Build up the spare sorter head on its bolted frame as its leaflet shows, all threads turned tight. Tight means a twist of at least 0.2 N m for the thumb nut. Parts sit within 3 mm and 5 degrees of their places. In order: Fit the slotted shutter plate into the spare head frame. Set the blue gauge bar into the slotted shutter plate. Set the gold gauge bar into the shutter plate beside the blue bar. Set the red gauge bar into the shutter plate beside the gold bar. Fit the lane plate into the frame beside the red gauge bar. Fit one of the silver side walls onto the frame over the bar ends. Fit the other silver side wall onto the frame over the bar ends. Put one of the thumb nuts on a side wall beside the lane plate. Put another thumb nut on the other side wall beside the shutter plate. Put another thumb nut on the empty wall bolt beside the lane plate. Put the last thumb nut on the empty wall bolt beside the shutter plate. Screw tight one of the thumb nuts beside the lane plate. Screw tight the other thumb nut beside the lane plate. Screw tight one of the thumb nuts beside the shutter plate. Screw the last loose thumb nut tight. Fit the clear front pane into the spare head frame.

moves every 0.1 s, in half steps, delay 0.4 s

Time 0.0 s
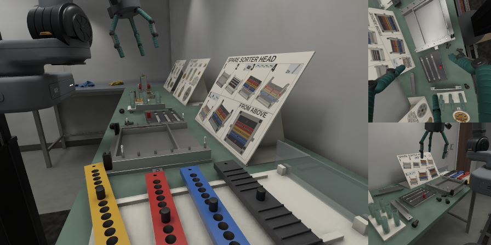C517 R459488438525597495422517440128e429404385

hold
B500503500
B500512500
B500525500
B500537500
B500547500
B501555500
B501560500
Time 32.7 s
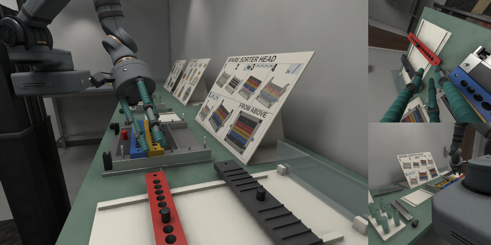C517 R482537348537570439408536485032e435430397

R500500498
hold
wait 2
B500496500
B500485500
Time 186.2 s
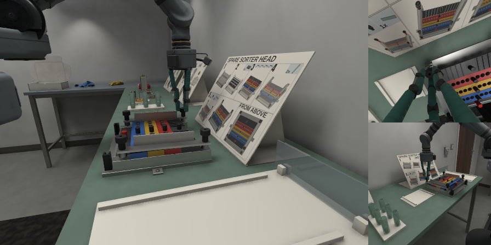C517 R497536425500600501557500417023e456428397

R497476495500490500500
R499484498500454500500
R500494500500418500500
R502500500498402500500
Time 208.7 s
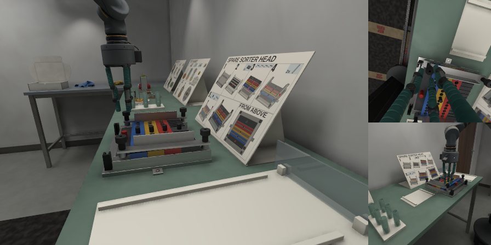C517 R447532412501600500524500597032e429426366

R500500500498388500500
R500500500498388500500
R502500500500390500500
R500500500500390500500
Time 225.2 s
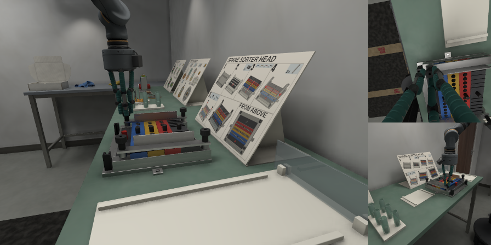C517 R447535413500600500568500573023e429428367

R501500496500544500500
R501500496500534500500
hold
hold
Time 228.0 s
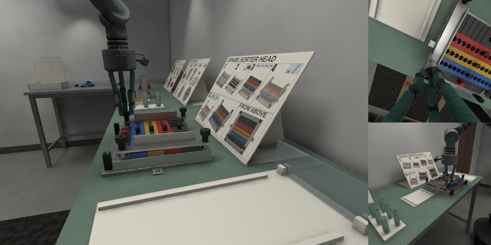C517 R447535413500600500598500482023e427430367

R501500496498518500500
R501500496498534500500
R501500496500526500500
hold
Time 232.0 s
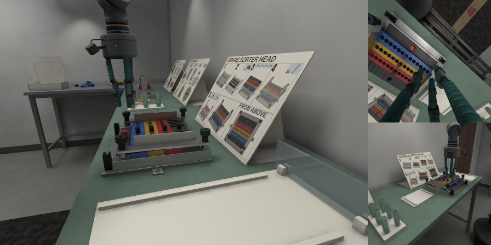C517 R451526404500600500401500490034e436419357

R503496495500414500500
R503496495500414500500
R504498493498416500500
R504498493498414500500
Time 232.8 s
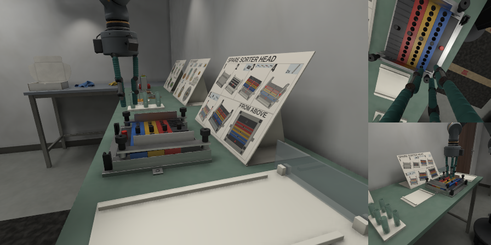C517 R452525401500600500491500400034e439418354

R500500500
hold
hold
B499500500
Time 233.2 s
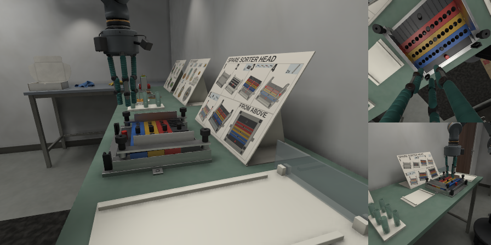C517 R453524400500600500534500406034e441418352

B493496500
B483489501
B470482502
B460476503
B453472503
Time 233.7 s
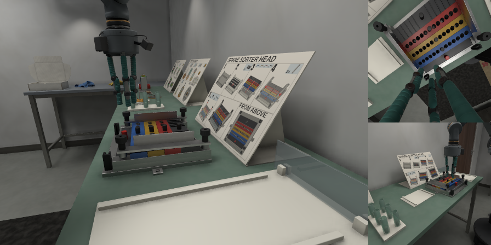C517 R453524400500600500537500407034e441418352

B449470503
B448470503
B452472503
B459475503
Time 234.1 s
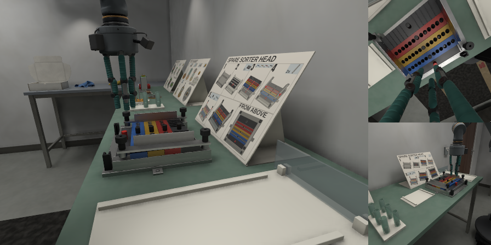C517 R456524384500600500538500407034e443418339

B468482503
B479489502
hold
hold
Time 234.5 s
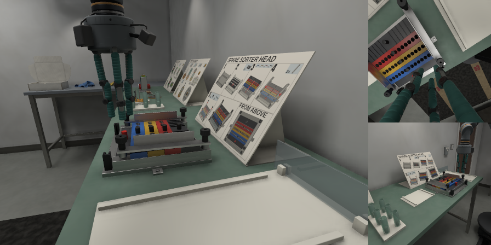C517 R460524360500600500539500408034e448418314

hold
hold
hold
hold
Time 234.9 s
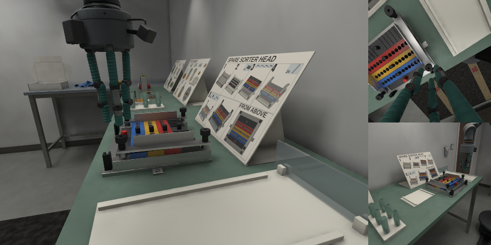C517 R461524351500600501539501408034e450418303

hold
hold
hold
hold
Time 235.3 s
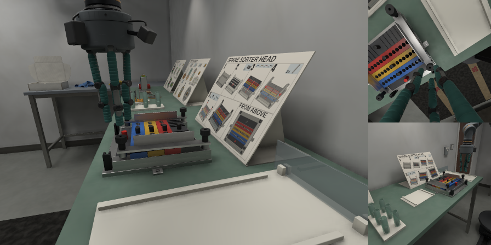C517 R461524352500600500539500408034e450418304

R502516500
R502530500
R502534499
R502526499
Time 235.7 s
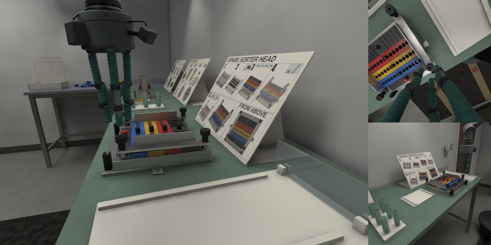C517 R461524352500600500539500408034e450418304

R502514499
hold
hold
hold
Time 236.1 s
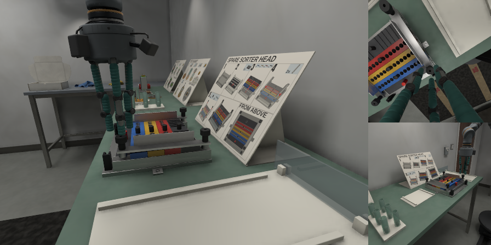C517 R462530352500600500539500408034e451420306

R498508500500500500497
R496514501500508500480
R496510501500548500500
R498504500500592500500
R500502498500612500500
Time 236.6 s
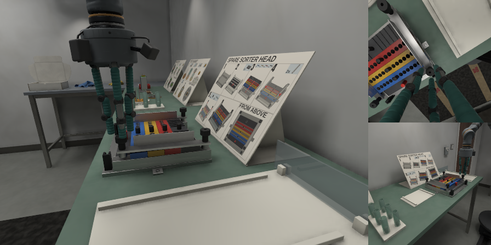C517 R462531352500600500539500408034e451421307

R500502498500614500500
R502502499502614500500
R502502499501616502500
R500502498500616502500
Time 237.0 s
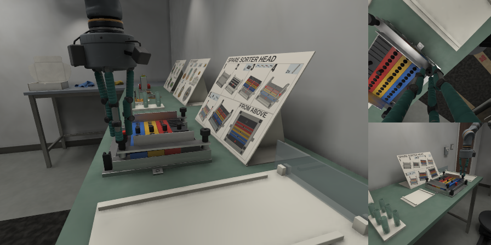C517 R461533352500600500515500401024e451421308

R500500498500616502500
R500500498500614500500
R500500498500614500500
R500500498500616500500
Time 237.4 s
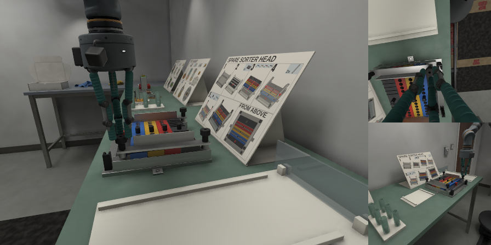C517 R461533352500600500435501424023e449421309

R500500498500616500500
R500500498502616500500
R500500498502614500500
R500500498502614500500
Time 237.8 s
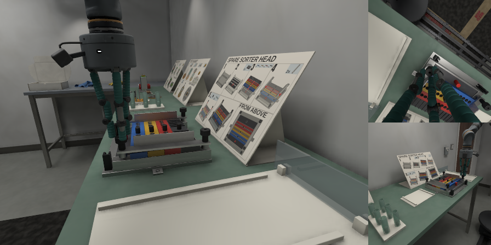C517 R461533352500600500401500511023e447420310

R500500498500616500500
R500500498500616500500
R500500498502616500500
R500500498502614500500
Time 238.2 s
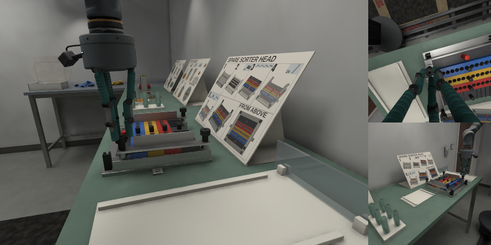C517 R461533352500600500444500583023e445420310

R500500498500614500500
R500500498500616500500
R500500498500616500500
R502500499500614502500
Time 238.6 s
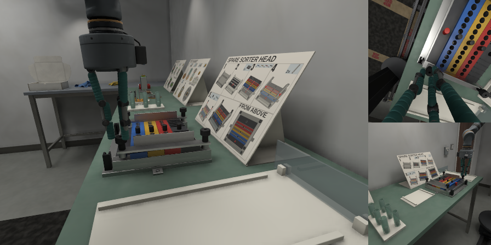C517 R461533352500600500517500599023e443421311

R503500497500614502500
R503500497500616500500
R503498497500600500510
R503494497500520500509
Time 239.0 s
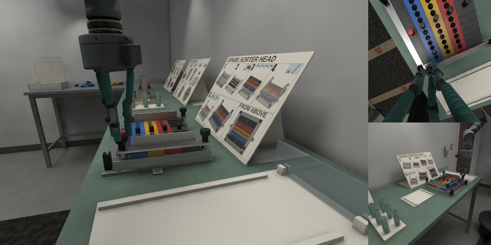C517 R461533352500600500591500542023e441422311

R502492499500432498500
R502494500500390498500
R500498502498384500500
R500500502498386500500
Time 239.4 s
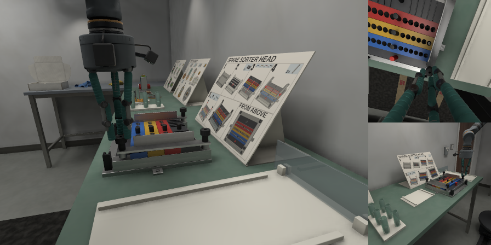C517 R461533353500600500595500470023e439423311

R500500502500384500500
R500500500500384500500
R500500500500384500500
R500500502500384500500
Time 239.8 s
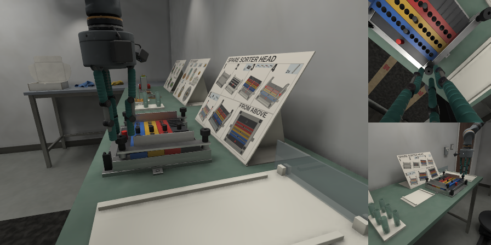C517 R462532352500600500599500517032e441421311

R500500500500384500500
R500500500500386500500
R500500500498386500500
R500500500498386500500
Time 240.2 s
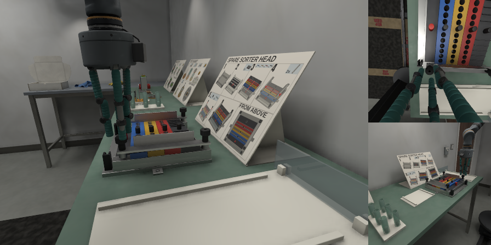C517 R461532352500600500551500586032e442420310

R500500500500384500500
R500500500500384502500
R500500500500386500500
R500500502500386500500
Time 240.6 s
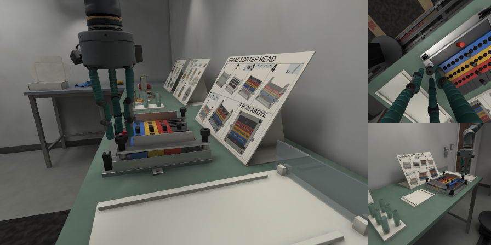C517 R461532352501600500456500590032e444420310

R500500502498384500500
R502500500498384500500
R500500500500386500500
R500500500500386500500
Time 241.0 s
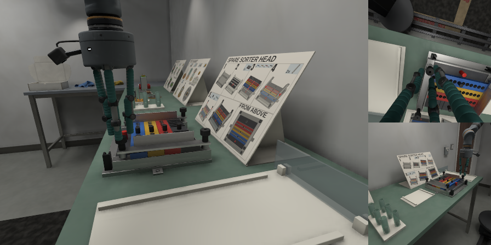C517 R461532352500600500406500535032e447420309

R500500500500384500500
R500500500498384500500
R500500500498384500500
R500500500500386500500
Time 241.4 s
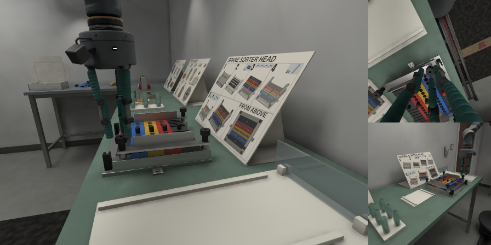C517 R461532352500600500419500441032e449420308

R502500500500386500500
R502504500500384500500
R500506500500392500500
R498504500500434500500
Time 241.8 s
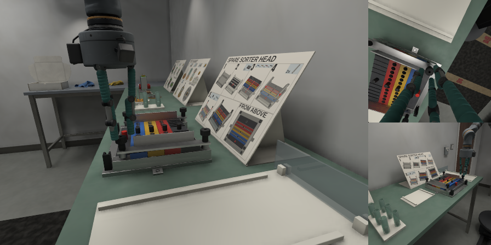C517 R461532352500600500482500402032e450421308

R500500500500476500500
hold
hold
R500504500500550500482
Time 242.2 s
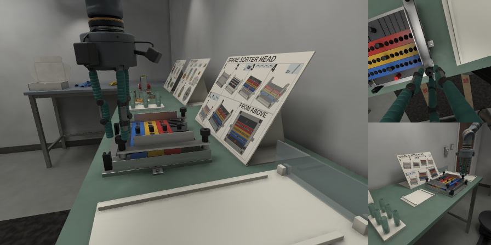C517 R462533352500600500570500429032e452422307

R500504500500596500500
R498502500500614500500
R500500500500614500500
R500500498500614500500
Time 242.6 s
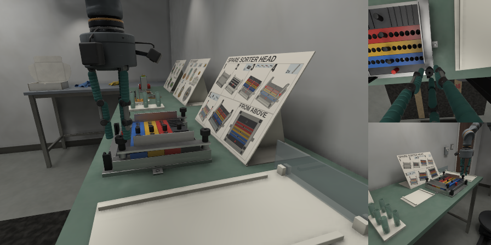C517 R462533352500600500578500437032e452422307

R500500498500616500500
R500500498500616500500
R500500498502614500500
R500500498502614500500
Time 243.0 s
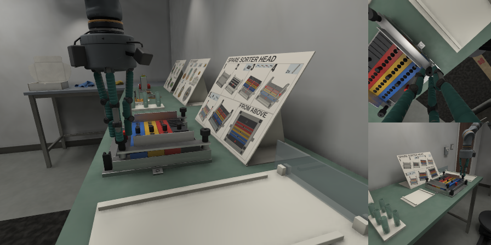C517 R461533352500600500521500402024e451421308

R500500500500616502500
R500500500500614502500
R500500500502614500500
R500500500502616500500
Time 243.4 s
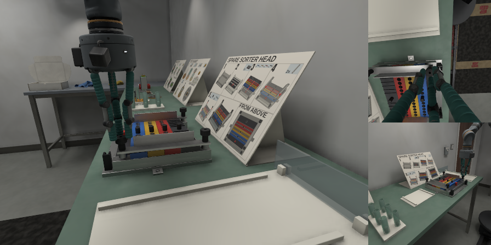C517 R461533352501600500431500427023e449421309

R500500500500616500500
R500500500500614500500
R502500499502614500500
R502500499502614500500
